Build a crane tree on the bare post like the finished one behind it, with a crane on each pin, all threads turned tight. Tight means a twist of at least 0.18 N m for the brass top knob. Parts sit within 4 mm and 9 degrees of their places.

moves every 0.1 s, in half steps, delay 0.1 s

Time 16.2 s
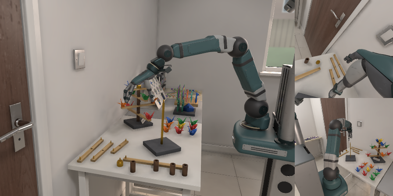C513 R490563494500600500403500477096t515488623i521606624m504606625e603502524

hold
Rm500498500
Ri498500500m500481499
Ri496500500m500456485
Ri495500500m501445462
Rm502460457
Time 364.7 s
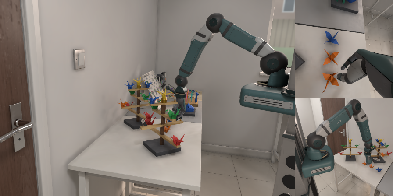C513 R539610572450580466567560544006t515532625i515562626m506544574e583473552

R495518497
R491528494500498500500
R489532493500496500500
R488532491500496500500
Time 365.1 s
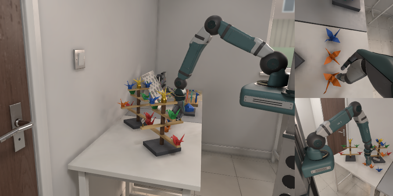C513 R538614571450580466566560545006t515532625i515562626m506544574e581476552

R486528491500496500500
R486526489500496500500
R488520491
R493512494500498502500
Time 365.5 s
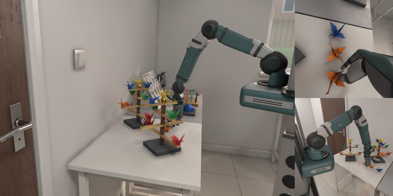C513 R535620569452580464565560547006t515532625i515562626m506544574e578481552

hold
hold
R500500500500500500500
Rt500505500i500495500
hold
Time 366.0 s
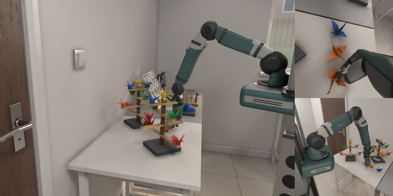C513 R534622569452580464564560547006t515532625i515562626m506544574e577483552

Rt500505500i501494500
Rt500505500i501494500
Rt500505500i501494500
Rt500502499i500497499
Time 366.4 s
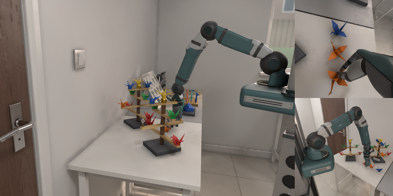C513 R534622569452580464564560547000t515537625i516556626m506544574e577483552

R500496500t501503498i501496498m500500498
R500474498i501497498m500500497
R504448491500496500500i500499499m500500497
R511426472500484500500i500500499m500500497
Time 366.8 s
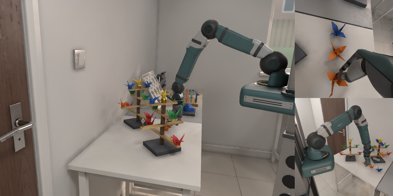C513 R534618568452580464564560547000t515535625i517552626m506544572e578481551

R517416451500472500500
R522416429500458500500
R525424416500448500500
R521434417500442500500
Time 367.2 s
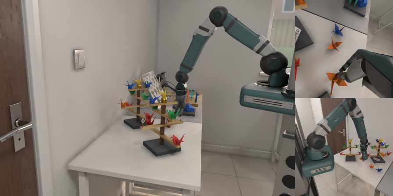C513 R538601556461580454551560561000t515535625i517552626m506544569e584466544

R515442424500442500500
R506450436500442500500
R500454447500442500500
R492458455500442500500
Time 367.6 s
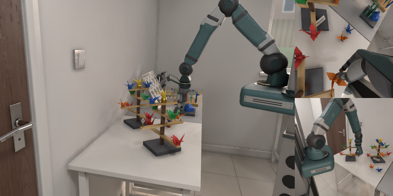C513 R542589541483580442521560577000t515535624i517552626m506544569e591455533

R489462460500442498500
R485468466500444500500
R485474468500444500500
R488484473500448500500
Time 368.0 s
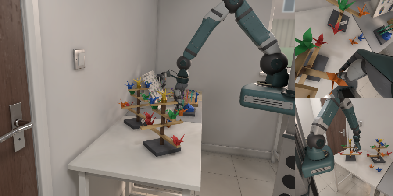C513 R540582532507580441488560579000t515535624i517552626m506544569e594452528

R489496477500456500500
R491510484500472500500
R496518491500486500500
R498514498500494500500
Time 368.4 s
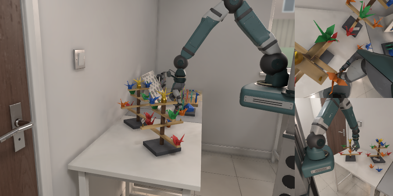C513 R539581528523580445468560574000t515535624i517552626m506544569e593452526

R500506500
hold
hold
R501504504500506502500
R501510506500510502500
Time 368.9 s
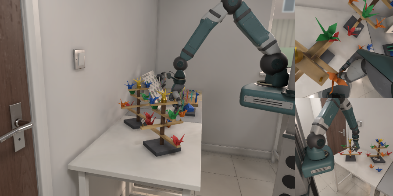C513 R539583528525580446466560573000t515535624i517552626m506544569e591453526

R501514506500510502500
R501514504500506502500
R502514502500504502500
R500512500
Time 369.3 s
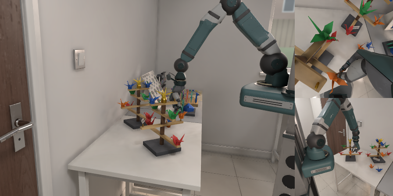C513 R539586529520581444470559575000t515536624i517552626m506544569e590454527

R500514498500500500500
R499516496
hold
hold
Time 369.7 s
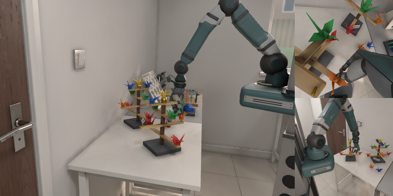C513 R539588529519581444470559575000t515535624i517552626m506544569e589456527

hold
R500496500
R500488500
R500484500
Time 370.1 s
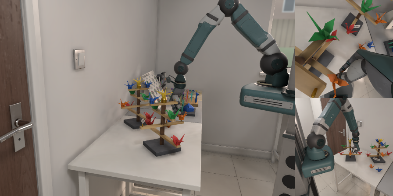C513 R539589529520581444470559575000t515535624i517552626m506544569e589456527

R502484500
R502490500
hold
hold
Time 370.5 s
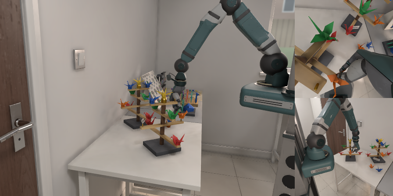C513 R539586529519581444470559575000t515535624i517552626m506544569e591454527

hold
R500500500498506498500
R502502502497512493500t500507499i500498499
R502504502498516491500t500507499i500498499
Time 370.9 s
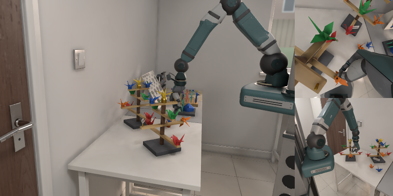C513 R539586529519580444472559575000t515538624i517550625m506544569e590454527

R502504502498516491500
R502504500499512494500t500506499
R502506500499508496500i500499500m500500501
R502508500m500500502
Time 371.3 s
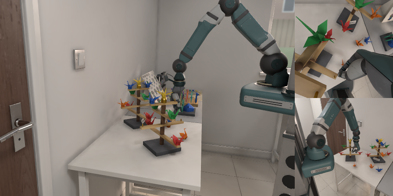C513 R539586529518579441483562577000t515539625i517549625m506544569e589456527

R500510500t501505499i500499500m500500503
Rt501507499i501496499m500500501
R500502500m500500499
Rt501506499i501496499m500500498
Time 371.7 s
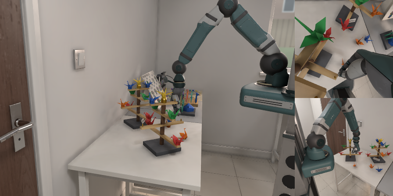C513 R539588529517578440485562577000t515540625i517551626m506544572e588457527

Rt500504498i500497499
Ri500497499
Rm500500501
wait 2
Ri501498499m500500499
hold
Rt501503499i501499500
Rt501502499i500501500m500500501
Rt501503499m500500502
Rt500505498i500498499m500500501
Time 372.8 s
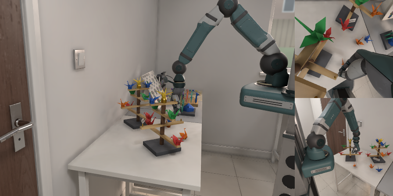C513 R539588529517578441485562577000t515540625i518551626m506544570e588457527

Rt500504499i500500499
Rt500503499i500501500
Rm500500501
hold
hold
hold
hold
Ri500502500
hold
Rt500503499
hold
hold
hold
hold
hold
hold
hold
hold
hold
hold
hold
hold
hold
hold
hold
hold
hold
Ri500502500
hold
hold
hold
hold
hold
hold
Rt500502499
hold
Rt500503499
Rm500500499
Rt500504499
hold
Rm500500499
Rt500503499
Ri500502500
Ri500502500
Ri500502500
Ri500502500
Ri500502500
Ri500502500
Ri500502500
Ri500502500
Ri500502500
Ri500502500
Ri500502500
Ri500502500
Ri500502500
Ri500502500
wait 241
Rt500502499
hold
Rt500503499i500502500
Ri500502500
Rm500500499
R492486506t500501499i500504501m500500499
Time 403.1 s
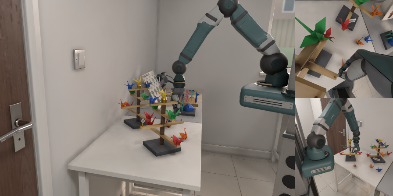C513 R539588529517578441485562577000t514539624i518550625m506544571e588457527

R481468512t500495500i500510502m500500502
R460446522500498500500t500490500i499515502m500500504
R441430532500496500500i498514500m500500504
R427420541500494500500i498510499
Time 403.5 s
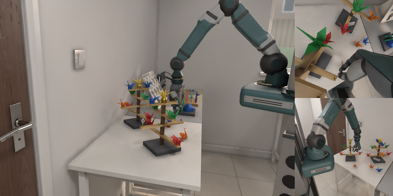C513 R535582531518578441484562577000t514534624i518555627m506544572e590455528

R416416544500492502500t500499500i498504498
R407416540500488502500t501501500i499501499
R402420533500486502500i499500500
R398444506500478502500
